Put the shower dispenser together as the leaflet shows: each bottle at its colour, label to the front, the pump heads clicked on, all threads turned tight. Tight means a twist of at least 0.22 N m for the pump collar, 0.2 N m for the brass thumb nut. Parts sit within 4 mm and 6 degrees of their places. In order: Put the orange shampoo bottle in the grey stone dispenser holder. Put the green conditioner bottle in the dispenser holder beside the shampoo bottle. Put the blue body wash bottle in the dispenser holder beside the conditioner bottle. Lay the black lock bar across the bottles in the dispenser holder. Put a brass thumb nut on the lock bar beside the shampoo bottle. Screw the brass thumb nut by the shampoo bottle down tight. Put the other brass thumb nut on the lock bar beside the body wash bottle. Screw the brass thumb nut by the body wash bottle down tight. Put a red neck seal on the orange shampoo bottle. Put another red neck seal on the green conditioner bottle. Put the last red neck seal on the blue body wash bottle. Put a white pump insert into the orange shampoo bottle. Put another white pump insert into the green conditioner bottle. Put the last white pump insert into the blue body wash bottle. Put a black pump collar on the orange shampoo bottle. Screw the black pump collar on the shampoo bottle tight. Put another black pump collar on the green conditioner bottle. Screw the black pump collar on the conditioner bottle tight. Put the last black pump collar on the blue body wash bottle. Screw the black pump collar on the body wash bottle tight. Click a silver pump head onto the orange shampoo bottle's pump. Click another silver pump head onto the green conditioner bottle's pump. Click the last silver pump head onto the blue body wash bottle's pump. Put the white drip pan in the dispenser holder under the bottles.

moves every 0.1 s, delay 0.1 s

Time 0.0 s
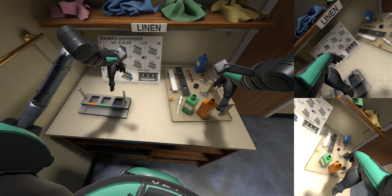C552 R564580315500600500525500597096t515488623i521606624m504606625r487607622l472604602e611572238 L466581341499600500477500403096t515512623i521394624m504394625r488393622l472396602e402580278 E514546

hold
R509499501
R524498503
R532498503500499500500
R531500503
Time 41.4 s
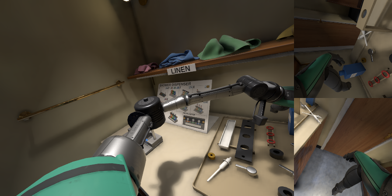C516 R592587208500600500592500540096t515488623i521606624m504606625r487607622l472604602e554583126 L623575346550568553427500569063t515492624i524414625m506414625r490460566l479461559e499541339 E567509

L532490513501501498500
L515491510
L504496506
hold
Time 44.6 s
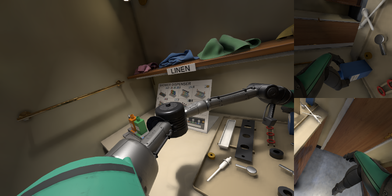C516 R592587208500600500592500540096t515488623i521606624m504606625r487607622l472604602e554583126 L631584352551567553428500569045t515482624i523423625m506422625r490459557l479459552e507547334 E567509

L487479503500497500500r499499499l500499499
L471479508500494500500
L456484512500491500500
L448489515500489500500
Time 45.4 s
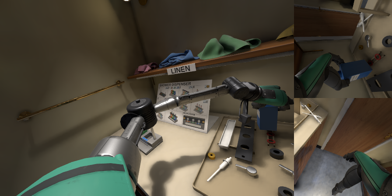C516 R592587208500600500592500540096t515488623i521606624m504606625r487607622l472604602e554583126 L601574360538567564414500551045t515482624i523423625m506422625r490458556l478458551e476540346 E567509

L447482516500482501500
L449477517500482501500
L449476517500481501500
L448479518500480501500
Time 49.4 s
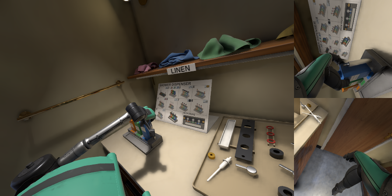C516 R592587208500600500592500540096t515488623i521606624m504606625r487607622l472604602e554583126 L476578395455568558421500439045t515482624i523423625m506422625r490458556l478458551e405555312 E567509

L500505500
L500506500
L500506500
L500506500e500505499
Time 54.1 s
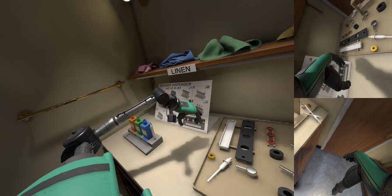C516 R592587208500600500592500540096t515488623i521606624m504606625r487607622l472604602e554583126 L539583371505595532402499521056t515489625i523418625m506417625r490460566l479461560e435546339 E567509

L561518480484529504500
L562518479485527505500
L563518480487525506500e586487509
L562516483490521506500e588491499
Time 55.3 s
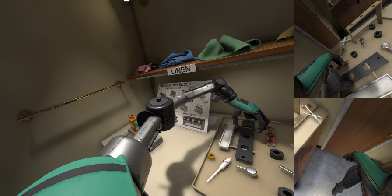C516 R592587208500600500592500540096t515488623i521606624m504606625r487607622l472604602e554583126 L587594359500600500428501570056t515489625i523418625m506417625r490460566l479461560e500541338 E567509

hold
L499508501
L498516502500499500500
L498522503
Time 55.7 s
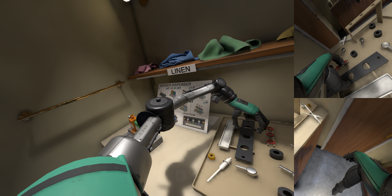C516 R592587208500600500592500540096t515488623i521606624m504606625r487607622l472604602e554583126 L586597360500600500428500569056t515489625i523418625m506417625r490460566l479461560e499543339 E567509

L498522502
L499520501
L499517501501500500500
L500509500
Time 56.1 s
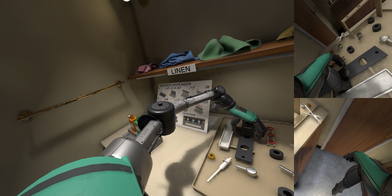C516 R592587208500600500592500540096t515488623i521606624m504606625r487607622l472604602e554583126 L586605360500600500428500569056t515489625i523418625m506417625r490460566l479461560e500546339 E567509

hold
hold
hold
L500501500
L500504500
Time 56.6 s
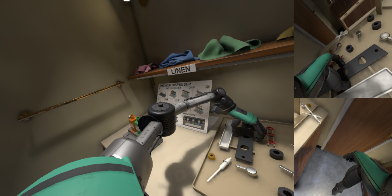C516 R592587208500600500592500540096t515488623i521606624m504606625r487607622l472604602e554583126 L586606360500600501428500569056t515489625i523418625m506417625r490460566l479461560e500547339 E567509

L499506500499500500500
L499506500
L500500500500500500500
hold
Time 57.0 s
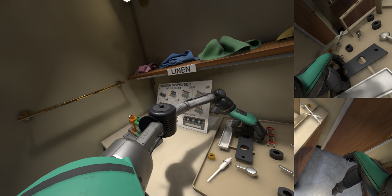C516 R592587208500600500592500540096t515488623i521606624m504606625r487607622l472604602e554583127 L586607360500600500428500569056t515489624i523418625m506417625r490460566l479461560e500547338 E567509

hold
hold
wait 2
L499496500
L499493500
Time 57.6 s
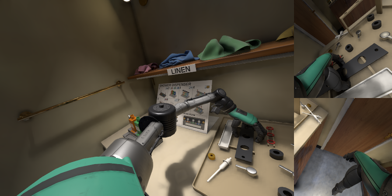C516 R592587208500600500592500540096t515488623i521606624m504606625r487607622l472604602e554583126 L586607360500600500428500569056t515488624i523418625m506417625r490460566l479461560e500547339 E567509

L499493499
L500496499
hold
hold
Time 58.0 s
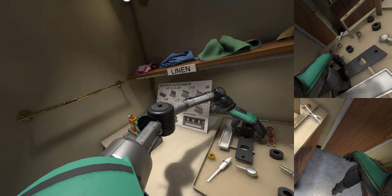C516 R592587208500600500592500540096t515488623i521606624m504606625r487607622l472604602e554583126 L586605360500600500428500569056t515488624i523418625m506417625r490460566l479461560e499547339 E567509

hold
Lt500495500i500505500m500505500
hold
Li500505500m500505500
Lt500496500i500505500m500505500
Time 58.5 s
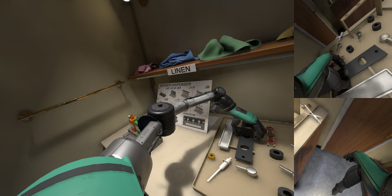C516 R592587208500600500592500540096t515488623i521606624m504606625r487607622l472604602e554583126 L586605360500600500428500569048t515485625i523422625m506422625r490460566l479461560e499547339 E567509

Lt500501500m500505500
Lt500493499m500503499r500500499l500500499
Lt501484497i500506499m500505498r500500497l500500497
Lt502476495i499508498m500507497
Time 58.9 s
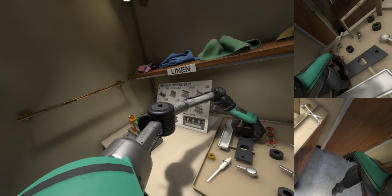C516 R592587208500600500592500540096t515488623i521606624m504606625r487607622l472604602e554583126 L586605360500600500428500569045t515485624i523425626m506425625r490460566l479461559e499547339 E567509

Lt501478496i499509498m500508498r500500497l501500497
Lt501478496i499512498m500511498r500500497l501499498
Ll501499498
Lm499511497r500500497l500500498
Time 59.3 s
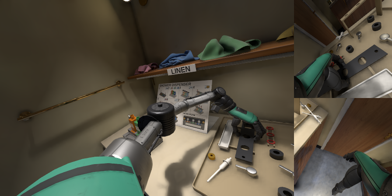C516 R592587208500600500592500540096t515488623i521606624m504606625r487607622l472604602e554583126 L586605360500600500428500569043t515482624i524425625m507425625r490460561l479460555e499547339 E567509

Ll500500498
L499497500t502479496i499511498r500499497l500500498
L499486500
L497474499i499510498m500509498r500499498l500499498
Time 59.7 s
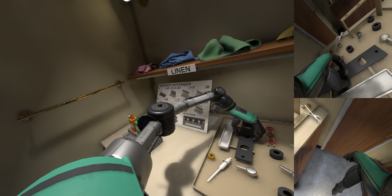C516 R592587208500600500592500540096t515488623i521606624m504606625r487607622l472604602e554583126 L586603360500600500428500569043t515483624i524425625m506425625r490460558l479460553e499546339 E567509

L488468495500497500500
L475470490500494501500
L459479484500492501500t502480496r499499499l500499499e439488518
L449487480500490500500e428492514
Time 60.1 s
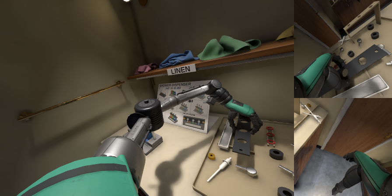C516 R592587208500600500592500540096t515488623i521606624m504606625r487607622l472604602e554583126 L577592357500600501423499564043t515483624i524425625m506425625r490459557l478459551e483540344 E567509

L443490481499488500500r500498499
L441487486499487500500
L441484494499486501500t501480496
L441481501499485501500
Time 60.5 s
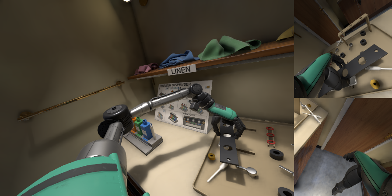C516 R592587208500600500592500540096t515488623i521606624m504606625r487607622l472604602e554583126 L551586351500600500411500547043t516483624i524425625m506425625r490457556l478458551e454542345 E567509

L442479507500483501500
L443477510500483501500
L445475512500482501500e453516478
L445475514499482501500e459517477
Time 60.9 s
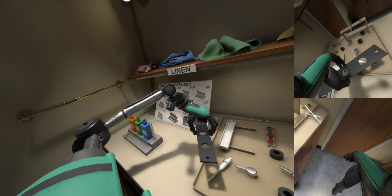C516 R592587208500600500592500540096t515488623i521606624m504606625r487607622l472604602e554583126 L531578354501600501404500527043t515483624i524425625m506425625r490457556l478458551e431547337 E567509

L446475516499482501500e467517475
L447473518500482501500e471513478
L447473520500481501500e476511479
L447474522499481501500e480511481
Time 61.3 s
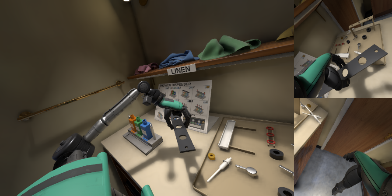C516 R592587208500600500592500540096t515488623i521606624m504606625r487607622l472604602e554583126 L510568361501600501400501501043t515483624i524425625m506425625r490457556l478458551e419554328 E567509

L449475526499482501500
L450476529500482501500
L453477534500482501500
L455479538500483501500
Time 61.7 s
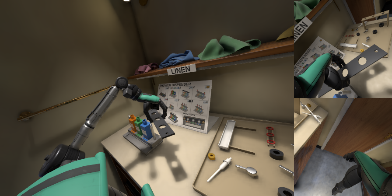C516 R592587208500600500592500540096t515488623i521606624m504606625r487607622l472604602e554583126 L488557374501600500404501473043t515483624i524425625m506425625r490457556l478458551e413555322 E567509

L460482544500484501500e504496506
L465485549500484501500
L473490554500485500500
L478496557500486501500
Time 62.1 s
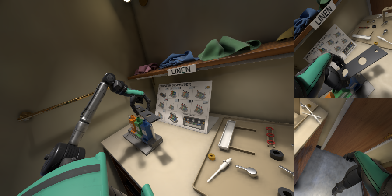C516 R592587208500600500592500540096t515488623i521606624m504606625r487607622l472604602e554583126 L476553390500600499411500455043t515483624i524425625m506425625r490457556l478458551e416553326 E567509

L481504558500488501500
L481513554501489501500
L480525541501491500500
L480534525501494500500e497507497
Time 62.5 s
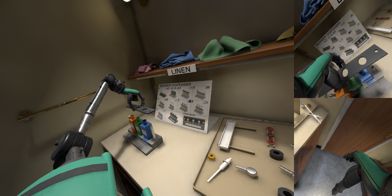C516 R592587208500600500592500540096t515488623i521606624m504606625r487607622l472604602e554583126 L467560412500600499419499441043t515483624i524425625m506425625r490457556l478458551e421548330 E567509

L483534509501497500500
L489527499
L495515497
hold
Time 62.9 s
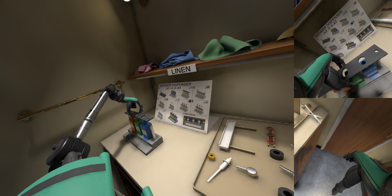C516 R592587208500600500592500540096t515488623i521606624m504606625r487607622l472604602e554583126 L463569412500600500420500439043t515483624i524425625m506425625r490457556l478458551e417552327 E567509

hold
hold
L500500500501500500500
L501501500502499500500
L501503500503499500500
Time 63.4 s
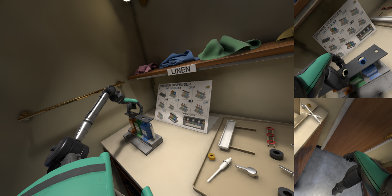C516 R592587208500600500592500540096t515488623i521606624m504606625r487607622l472604602e554583126 L463570413500600502421501439043t515483624i524425625m506425625r490457556l478458551e417552327 E567509

L500504500
L499505500
L500506500
L500506500
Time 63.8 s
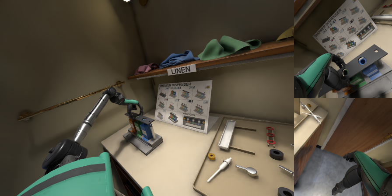C516 R592587208500600500592500540096t515488623i521606624m504606625r487607622l472604602e554583126 L463572413500600503421502439043t515483624i524425625m506425625r490457556l478458551e416553325 E567509

L500505500
L500505500
L500505499
L500506499
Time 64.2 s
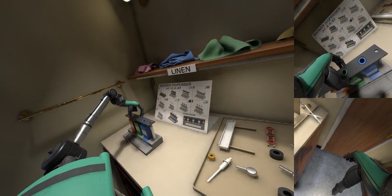C516 R592587208500600500592500540096t515488623i521606624m504606625r487607622l472604602e554583126 L463574413500600503421501439043t515483624i524425625m506425625r490457556l478458551e415553325 E567509

L500505500
L500506500
L500506500
L499506500
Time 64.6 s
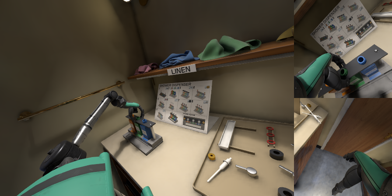C516 R592587208500600500592500540096t515488623i521606624m504606625r487607622l472604602e554583126 L463577413500600503421501439043t515483624i524425625m506425625r490457556l478458551e415554324 E567509

L499505500
L500504499
hold
L500502500
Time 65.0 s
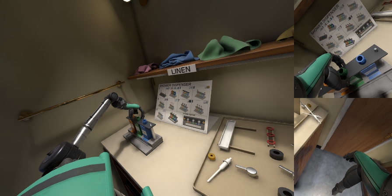C516 R592587208500600500592500540096t515488623i521606624m504606625r487607622l472604602e554583127 L463578413500600503421502439043t515483624i523425625m506425625r490457556l478458551e414554324 E567509

hold
hold
L500500500
hold
hold
hold
L500499500
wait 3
L500500500t502484497i499508499m500508498
L500501500t501494499i500503499m500503499
Lt500501500i500499500m500499500
L499502500t500501500i500499500
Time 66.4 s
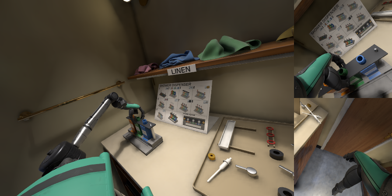C516 R592587208500600500592500540096t515488623i521606624m504606625r487607622l472604602e554583126 L463578413500600503421502439046t515484624i524424625m506424625r490457556l478458551e415554324 E567509

Lt500501500i500498500m500498500
Lt500502500i500498500m500498500
L500500500t500505500i500495500m500495500r500500501l500500501
Lt500504500i500495500r500500503l500502504
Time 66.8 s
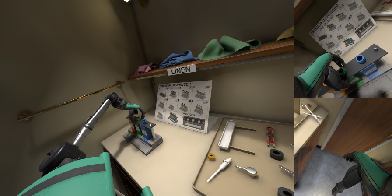C516 R592587208500600500592500540096t515488623i521606624m504606625r487607622l472604602e554583126 L463579413500600503421501439051t515487624i524421625m506421625r490457556l478458551e414554324 E567509

Lt500502500i500497500r500501503l500501503
Lr500502506l501502505
Lr500501504l500500503
Lr499500504l500500503
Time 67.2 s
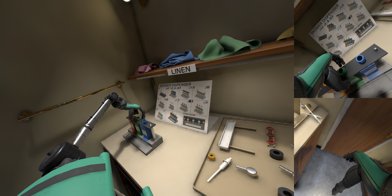C516 R592587208500600500592500540096t515488623i521606624m504606625r487607622l472604602e554583126 L463579413500600503421502439056t515489624i524418625m506418625r490459562l478460556e414554324 E567509

Lr500500502l500500502
Lr500500502
Lr500500502
Lr500500502l501500501
L500494499t500495500i500505500m500505500r500501502l501501502
L501482499r500501501
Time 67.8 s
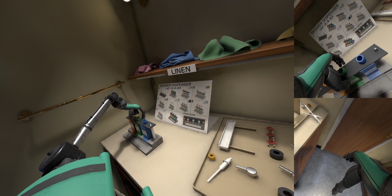C516 R592587208500600500592500540096t515488623i521606624m504606625r487607622l472604602e554583126 L463579413500600503421502439055t515488624i524418625m506418625r490459566l479460559e414554324 E567509

L508473494t500495500i500505500m500505500
L521471487t500496500i500505500m500504500
L535478478499501501500t500496500m500503500
L547489471499502501500t500496500i500502500r500500499l500500499
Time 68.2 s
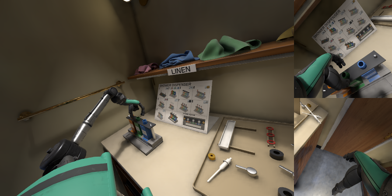C516 R592587208500600500592500540096t515488623i521606624m504606625r487607622l472604602e554583126 L468569409500600503421502439042t515482624i524425625m506425625r490460566l479461560e416552325 E567509

L552501466499502500500t499500500e501502501
L553510462499502500500t500496500i500502500m500503500e500503500
L551515461499503499500t499500500i500500501m500501500e500503500
L548519460499503499500t500500499i500499500r500500501l500500501
